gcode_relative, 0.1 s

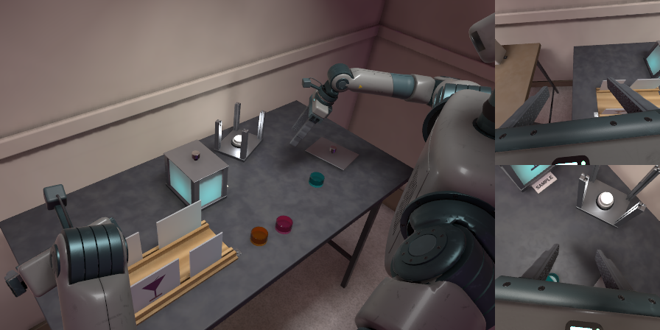R 489 -482 145, 38 12 -92, 30 -95 0, 80. L 646 374 346, 69 -24 -69, -29 -95 4, 128. Camera 204 622 908, 30 -72 -63, -90 -44 8

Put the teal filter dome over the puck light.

T1 G91 G1 X-17.1 Y1.4 Z-5.0 A0.3 B-1.3 C1.4 S80.4
T2 G91 G1 X0.3 Y0.2 Z-0.2
